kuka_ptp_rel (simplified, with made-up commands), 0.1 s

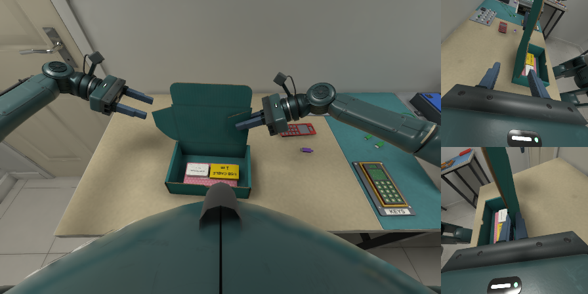R joints 60 46 -74 93 128 -47 -67, 479 -56 161, 2 90 -43, 100 -5 -6, 7. L joints 59 51 -60 69 136 -79 -83, 521 216 189, -5 -91 -42, -100 2 7, 59. Torso joints 416. Base. Head 0 52. Camera 104 0 537, 62 0 -79, 0 -100 0

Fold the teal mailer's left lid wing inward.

R: PTP_REL {A1 0.02, A2 -0.06, A3 -0.01, A4 -0.09, A5 0.01, A6 -0.03, A7 0.00}
R: GRIP(4.1)
L: PTP_REL {A1 -0.15, A2 -1.99, A3 -0.80, A4 -1.68, A5 -0.29, A6 0.90, A7 -0.87}
